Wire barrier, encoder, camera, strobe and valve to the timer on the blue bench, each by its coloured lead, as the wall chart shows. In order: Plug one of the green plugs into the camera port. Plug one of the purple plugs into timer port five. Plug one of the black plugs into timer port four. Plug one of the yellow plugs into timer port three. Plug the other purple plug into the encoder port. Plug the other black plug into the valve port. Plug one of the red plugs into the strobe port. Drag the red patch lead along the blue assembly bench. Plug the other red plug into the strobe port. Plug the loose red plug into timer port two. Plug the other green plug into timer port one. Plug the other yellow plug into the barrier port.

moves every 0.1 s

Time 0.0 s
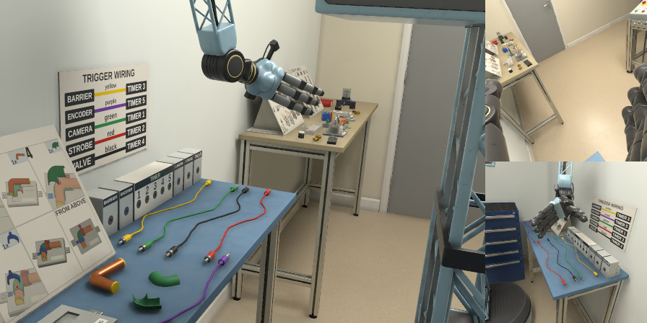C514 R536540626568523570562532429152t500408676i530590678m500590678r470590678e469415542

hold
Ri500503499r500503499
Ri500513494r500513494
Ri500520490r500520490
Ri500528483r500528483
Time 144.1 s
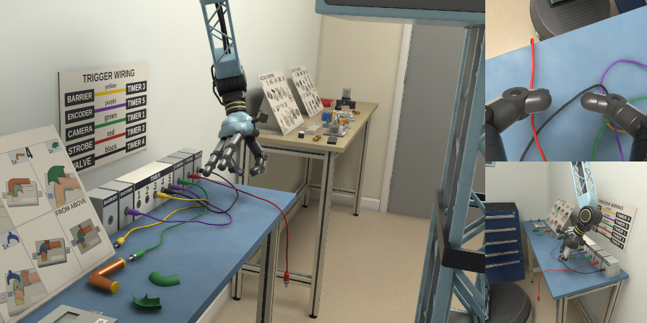C514 R509599600524587456432483429032t500471657i530625656m500527660r470625657e479445560

R506507531501490500500
R504505518
R502502508501498500500
hold
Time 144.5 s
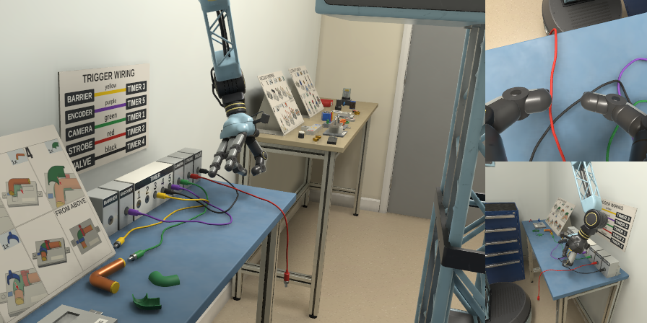C514 R510601606527587458437483424032t500471657i530625656m500527660r470625657e481451562

hold
hold
hold
R504509499500501500500t500505500m500497500
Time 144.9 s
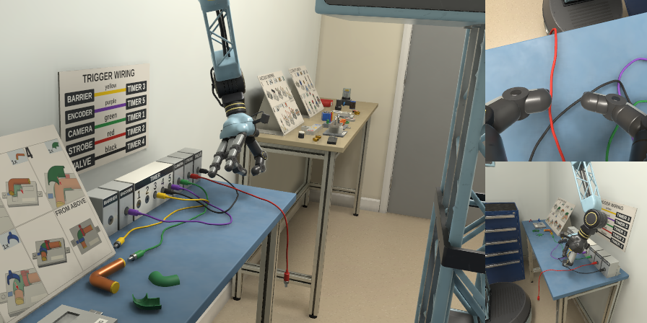C514 R510601606526587458437483424032t500471657i530625656m500527660r470625657e481451562

R509519498500502500500m500496500e510515509
R512527498500502500500m500496500
R511526500500502500500t500504499i500497502m500494498r500499501
R509526498501502500500t500499500i500499500m500500501r500500499
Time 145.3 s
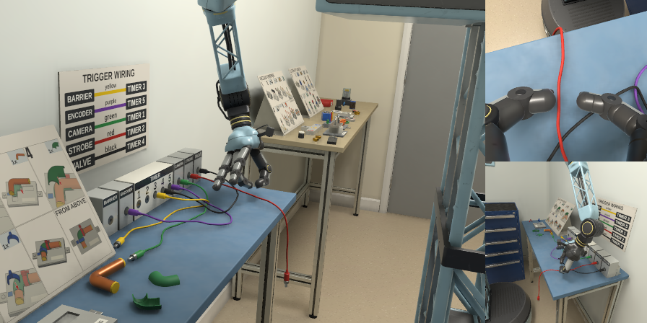C514 R515611606526587457435483426021t500477657i530623658m500521659r470624657e485458565

R505523498t500499500i500500501m500497500r500500499
R503520498t500505498i500498503m500490496r500498502
R502516499501500500500t500501500i500501500m500498500r500503497
R501509499t500500501m500503502
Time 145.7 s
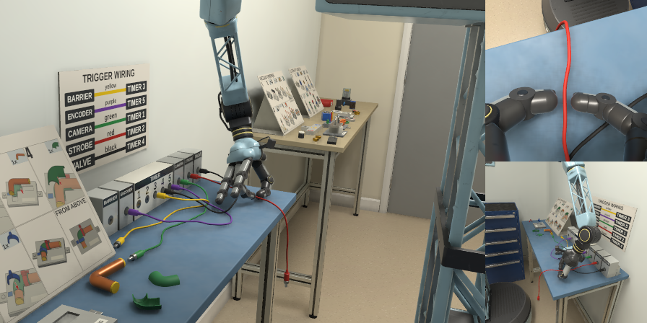C514 R516619605526587458434484426015t500478657i530624658m500517658r470621660e486465565

Rm500506503r500505496
Rr500503497
R500500500r500504496
Rr500502498
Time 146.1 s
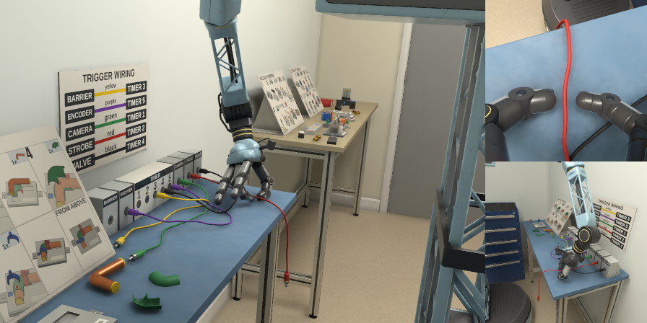C514 R516619605525587458434484426021t500477658i530625657m500521660r470624657e486466565

Rt500505500m500496500
R502500498m500495500
R503500497t500505500m500495500
R504500496t500504500m500495500
